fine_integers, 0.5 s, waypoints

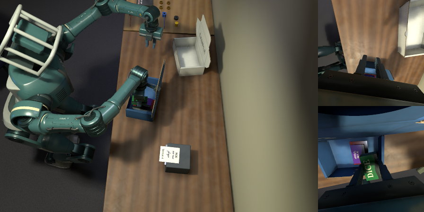R 492 -21 117, 1 0 -100, 0 -100 0, 41. L 525 278 191, 1 0 -100, 98 -21 1, 25. Base. Camera 550 -823 1374, 3 52 -85, 100 5 6
49241,-2075,11666,31384,-9,154,4120,52517,27831,19058,24378,19717,52,2496,0,0,0

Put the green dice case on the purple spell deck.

49236,-2085,11682,31380,-10,154,3732,52512,27814,19069,24375,19714,52,2496,-394,7733,-884
